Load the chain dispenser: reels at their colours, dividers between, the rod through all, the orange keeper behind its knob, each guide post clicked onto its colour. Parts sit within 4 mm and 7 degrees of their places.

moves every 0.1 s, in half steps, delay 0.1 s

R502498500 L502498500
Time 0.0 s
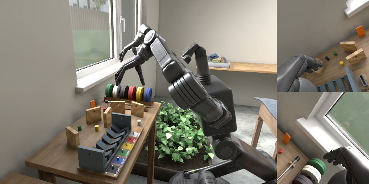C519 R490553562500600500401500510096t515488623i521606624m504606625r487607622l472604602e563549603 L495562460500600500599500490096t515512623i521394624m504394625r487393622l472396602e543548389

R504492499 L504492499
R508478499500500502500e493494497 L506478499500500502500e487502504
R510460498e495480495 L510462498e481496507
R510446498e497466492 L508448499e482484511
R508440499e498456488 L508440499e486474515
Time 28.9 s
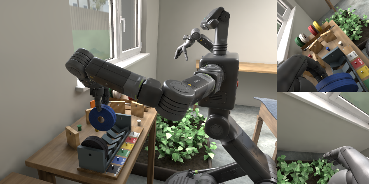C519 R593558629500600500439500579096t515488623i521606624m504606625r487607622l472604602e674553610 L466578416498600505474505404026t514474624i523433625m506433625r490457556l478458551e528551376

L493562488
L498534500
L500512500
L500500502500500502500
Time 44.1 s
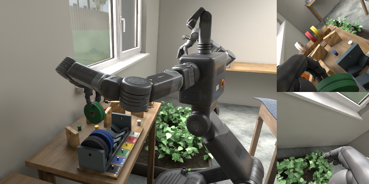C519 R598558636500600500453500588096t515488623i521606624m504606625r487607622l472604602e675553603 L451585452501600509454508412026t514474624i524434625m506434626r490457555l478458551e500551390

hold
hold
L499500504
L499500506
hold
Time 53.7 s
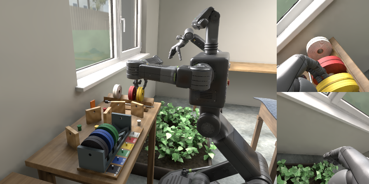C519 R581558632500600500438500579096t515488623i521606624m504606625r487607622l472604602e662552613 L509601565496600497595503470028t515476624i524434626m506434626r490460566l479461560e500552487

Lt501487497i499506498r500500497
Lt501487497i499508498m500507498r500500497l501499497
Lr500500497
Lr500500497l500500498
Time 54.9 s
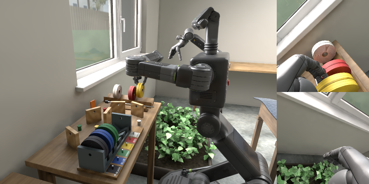C519 R581559632500600500438501579096t515488623i521606624m504606625r487607622l472604602e662553613 L508591563496600497594503467026t515474624i524434626m507434625r490459557l479459552e498546485

L468460391500536500500r500498499e451486370
L466478381500540500500e457500351
L466488379500542500500e468510341
L468492379500542500500e484514338
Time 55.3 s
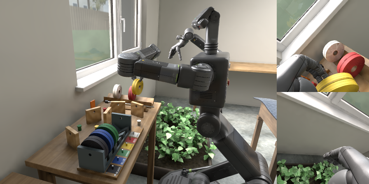C519 R581558632500600500438500578096t515488623i521606624m504606625r487607622l472604602e662552613 L503581544495600499584504447026t515474624i524434626m507434625r490457556l478459551e490542461

L466490379500542500500
L468490379500542498500
L466488379500542498500
L466490379500542500500
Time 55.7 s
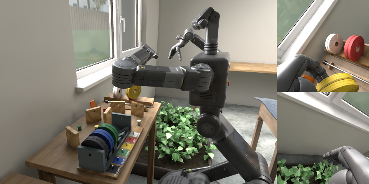C519 R581558632500600500438500579096t515488623i521606624m504606625r487607622l472604602e662553613 L496580521495600501566504425026t515474624i524434626m507434625r490457556l478459551e489546428

L464490379498542500500
L466492379498542500500
L464490379500542500500
L464490379500542500500
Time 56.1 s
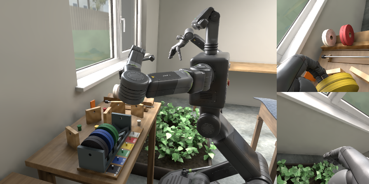C519 R581558632500600500438500579096t515488623i521606624m504606625r487607622l472604602e662553613 L490578498495600502543503410026t515474624i524434626m507434625r490457556l478459551e500550399

L464490377500544500500
L464490377498544500500
L464492379498544500500
L464490379498544500500
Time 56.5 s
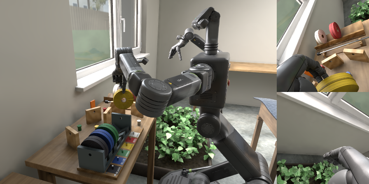C519 R581558632500600500438500579096t515488623i521606624m504606625r487607622l472604602e662553613 L483576475496600503516504401026t515474624i524434626m507434625r490457556l478459551e516551381

L466494381500544500500
L466498381500544500500
L468518391500540500500
L471546407498534500500
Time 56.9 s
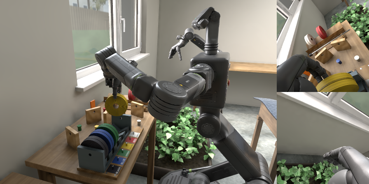C519 R581558631500600500438500579096t515488623i521606624m504606625r487607622l472604602e662553613 L476575449497600505484504401026t515474624i524434626m507434625r490457556l478459551e525551374

L480566437498524500500
L489566466
L496550488498506500500
hold
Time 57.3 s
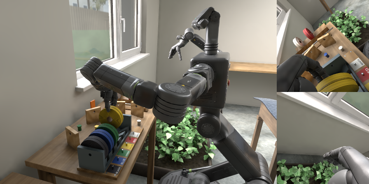C519 R581558631500600500438500579096t515488623i521606624m504606625r487607622l472604602e662553613 L473586438498600505471504404026t515474624i524434626m507434625r490457556l478459551e527551373

hold
hold
hold
hold
L498500504
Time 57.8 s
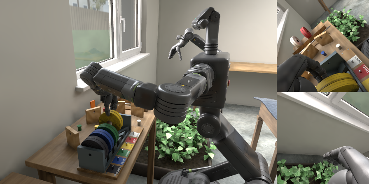C519 R581558631500600500438500579096t515488623i521606624m504606625r487607622l472604602e662553613 L473589437498600504470503405026t515474624i524434626m507434625r490457556l478459551e527551373

hold
L498500504
hold
hold
hold
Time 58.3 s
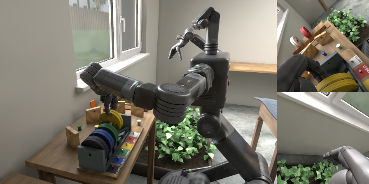C519 R581558631500600500438500579096t515488623i521606624m504606625r487607622l472604602e662553613 L472589438498600504470503405026t515474624i524434626m507434625r490457556l478459551e526551374

L500516502
L500532504498500500500
L500544504
L498544504498500502500
L500538502
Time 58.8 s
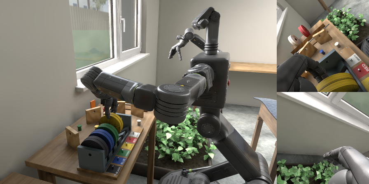C519 R581558631500600500438500579096t515488623i521606624m504606625r487607622l472604602e662553613 L472594438497600504470503405026t515474624i524434626m507434625r490457556l478459551e526552373

L500526500t500487497i500506498m499506498
L500514500
hold
hold
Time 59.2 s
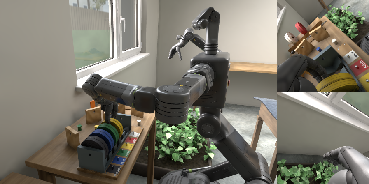C519 R581558631500600500438500579096t515488623i521606624m504606625r487607622l472604602e662553613 L472600438497600503470502405026t514474624i524434625m506434625r490457556l478459551e527552373

L498502502t501490498i499505499m500505499
Lt500497500i500502500m500502500
Lt500501500i500499500m500499500
Lt500501500i500499500m500499500
Lt500501500i500498500m500498500
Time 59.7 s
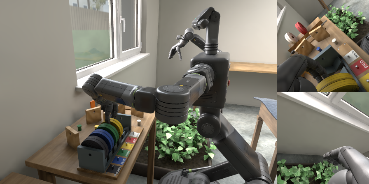C519 R581558631500600500438500579096t515488623i521606624m504606625r487607622l472604602e662553613 L472600439497600503470502405028t514476625i524433626m506433626r490457556l478459551e527552373

Lt500502500i500497500m500497500
Lt500503500i500497500
Lt500502500i500497500m500497500r500501501l500501501
L500492500t501500500r500501502l500501504
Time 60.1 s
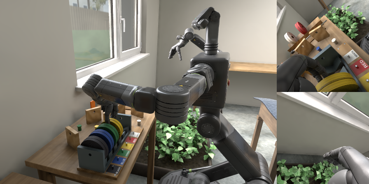C519 R581558631500600500438500579096t515488623i521606624m504606625r487607622l472604602e662553613 L472600439497600503470502405033t514478625i524430626m506430626r490457556l478459551e527552373

L500470502500498500500r500502506l500501503
L501450514500494500500r500501504l501501506
L508448548498484500500i499500500r500501507
L513460584498472502500l501501504
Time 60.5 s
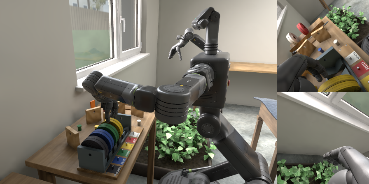C519 R581558631500600500438500579096t515488623i521606624m504606625r487607622l472604602e662553613 L473594440497600503473502404035t515478624i524429626m506428626r490459561l479460557e526552374

L518480609498464504500r500501503
L520494619500460504500r500500501l500500501
L520500623500458504500r500500501
L520500623500458504500
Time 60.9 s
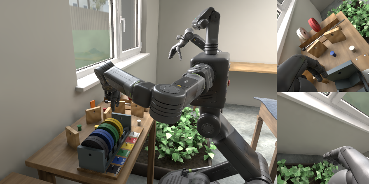C519 R581558632500600500438500579096t515488623i521606624m504606625r487607622l472604602e662553613 L476591461494600500496500400035t515478625i523428626m506428626r490460565l479461560e520553377

L521502625500458504500
L520502623500458504500e428510569
L520502623500458504500
L520500621500458504500
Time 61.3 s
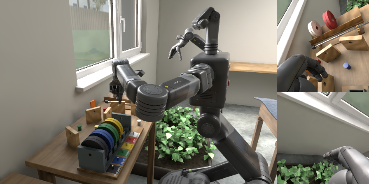C519 R581558632500600500438500578096t515488623i521606624m504606625r487607622l472604602e662552613 L480591484491600497523499403035t515478625i523428626m506428626r490460566l479461560e507556390

L520502621500458502500
L518502619500458504500
L518500621500456504500
L520500619498456504500e448498656
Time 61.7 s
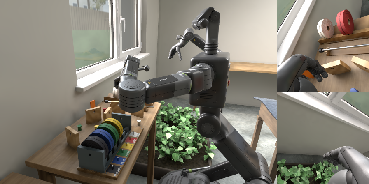C519 R581558632500600500438500579096t515488623i521606624m504606625r487607622l472604602e662552613 L484592508490599494549500413035t515478625i523428626m506428626r490460566l479461560e492559416

L520500619498458504500e462492663
L520500621498458504500e478490665
L520502621500458504500e496492666
L520500619500460506500e512490662
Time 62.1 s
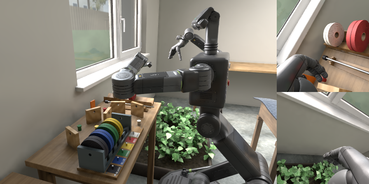C519 R581559632500600500438500579096t515488623i521606624m504606625r487607622l472604602e662553613 L487592528490599490569500428035t515478625i523428626m506428626r490460566l479461560e487557440

L522502617500460506500e528490659
L522500619500460504500
L520500615500460504500
L520500605498464504500e563486634
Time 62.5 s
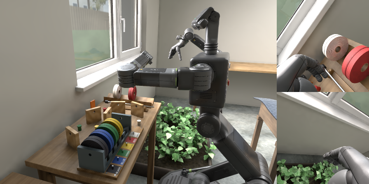C519 R581558632500600500438500579096t515488623i521606624m504606625r487607622l472604602e662553613 L491593552491599487586502449035t515478625i523428626m506428626r490460566l479461560e492556470

L517500583500470504500e560474608
L512500558500480502500e547470572
L503498528502490502500
L500498506
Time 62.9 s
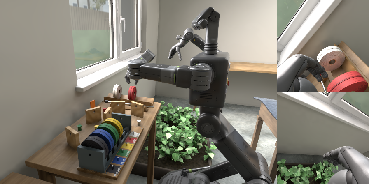C519 R581558632500600500438500579096t515488623i521606624m504606625r487607622l472604602e662552613 L495593569492598484595503468035t515478625i523428626m506428626r490460566l479461560e503552491

hold
hold
hold
hold
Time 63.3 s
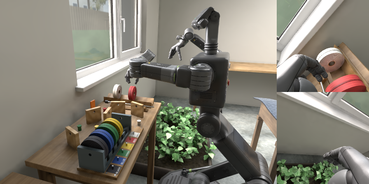C519 R581558632500600500438500578096t515488623i521606624m504606625r487607622l472604602e662552613 L494593570491598485595503470035t515478625i523428626m506428626r490460566l479461560e503551493

hold
L502498496
hold
hold
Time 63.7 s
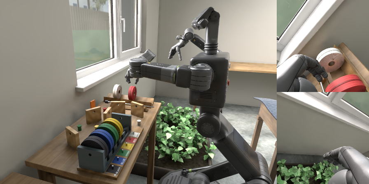C519 R581558632500600500438500579096t515488623i521606624m504606625r487607622l472604602e662552613 L495593570491598485595503469035t515478625i523428626m506428626r490460566l479461560e503551492

hold
L500518498e502496504
L500536498e502496504
L498544496e500504500
L500536496
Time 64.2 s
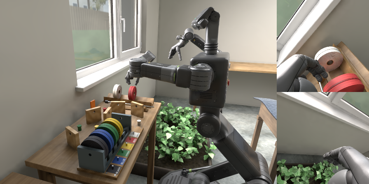C519 R581558632500600500438500579096t515488623i521606624m504606625r487607622l472604602e662552613 L495597570491598484595503469035t515478625i523428626m506428626r490460566l479461560e503551492

L500522496
hold
L500500498
hold
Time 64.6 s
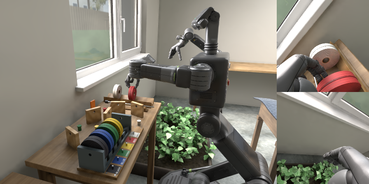C519 R581558632500600500438500579096t515488623i521606624m504606625r487607622l472604602e662552613 L494602570491598485595503469035t515478625i523428626m506428626r490460566l479461560e503552492

hold
Lt500495500i500506500m500506500
L502498498
Lt500495500i500506500m500506500
Lt500498499i500501499m500502499
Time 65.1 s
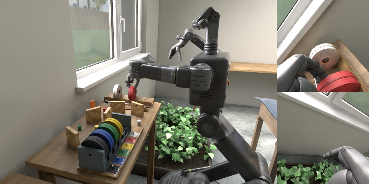C519 R581558632500600500438500579096t515488623i521606624m504606625r487607622l472604602e662552613 L495602570491598485595503469028t515475625i524433626m506433626r490460566l479461560e503552492

Lt500493498i500503499m500503498r500500499l500500499
Lt501488497i499505499m500505498r500500497l500500497
Lt501486497i499507499m500506498l501500497
L500498498r500500497
Lm500507498r500500497l501499498
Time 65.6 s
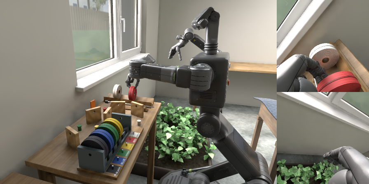C519 R581558632500600500438500579096t515488623i521606624m504606625r487607622l472604602e662552613 L495602570491598485595503469026t515474624i523434626m506433626r490460563l479461557e503552492

Ll501500498
Lt501487497r500500497l500500498
Ll500500498
Lr500500497l500500498
L500494498
L500474496r499499498l500499498
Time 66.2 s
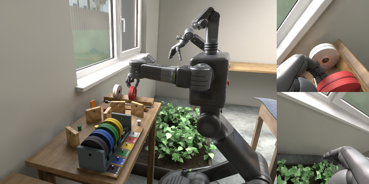C519 R581558632500600500438500579096t515488623i521606624m504606625r487607622l472604602e662552613 L495602570491598485595503469026t515474624i523434626m506434626r491460558l479460553e503552492

L500450492500502500500
L497424474500510500500e483456473
L492414450500518500500i499507498r500499499l500499499e470432447
L487430418500530500500e453438408
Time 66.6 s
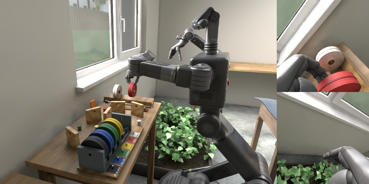C519 R581559632500600500438501579096t515488623i521606624m504606625r487607622l472604602e662553613 L494592568491598485594503466026t515474624i523434626m506434626r490459557l479459552e502548490

L486456396500536500500e446462380
L484476383500542500500r500498499e447488364
L484480383500542500500e457498357
L484482385500542498500e469512355
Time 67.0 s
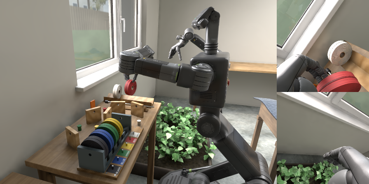C519 R581558632500600500438500578096t515488623i521606624m504606625r487607622l472604602e662552613 L491583546486598488581504441026t515474624i523434626m506434626r490457556l478458551e490540462

L486482386498542498500e481518355
L484484387498542500500e495518352
L484484387500542500500e511512350
L484484385500542500500e525514349
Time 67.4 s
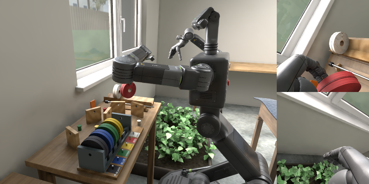C519 R581558632500600500438500579096t515488623i521606624m504606625r487607622l472604602e662553613 L488581527484598492563504423026t515474624i523434626m506434626r490457556l478458551e488542440

L484482385500542498500
L482484385500542498500
L480482385500542500500
L482484387500542500500
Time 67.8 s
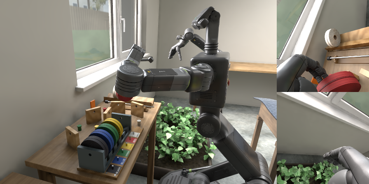C519 R581558632500600500438500578096t515488623i521606624m504606625r487607622l472604602e663552613 L485578505483598497539504408026t515474624i523434626m506434626r490457556l478458551e494546410

L482482385498542500500
L482482385498542500500
L482484385498542500500
L482484387500544500500
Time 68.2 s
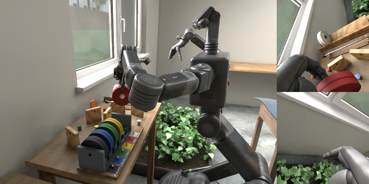C519 R581558632500600500438500579096t515488623i521606624m504606625r487607622l472604602e663552613 L481574480482598502509503401026t515474624i523434626m506434626r490457556l478458551e512549385

L480486387500544498500
L480498387500544498500
L482514393498542500500
L485548412498534500500
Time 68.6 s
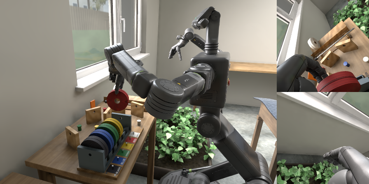C519 R581558632500600500438500579096t515488623i521606624m504606625r487607622l472604602e663552613 L478573461484598507484504401026t515474624i523434626m506434626r490457556l478458551e521550377

L490574438498524500500
L493578466498514500500
L495562484
L498534498
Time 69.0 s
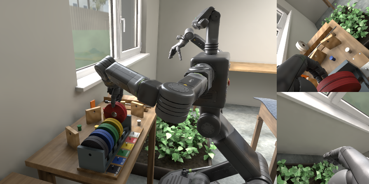C519 R581558631500600500438500579096t515488623i521606624m504606625r487607622l472604602e663552613 L477586450484598509470504405026t515474624i523434626m506434626r490457556l478458551e528550372

L500514500
hold
hold
hold
hold
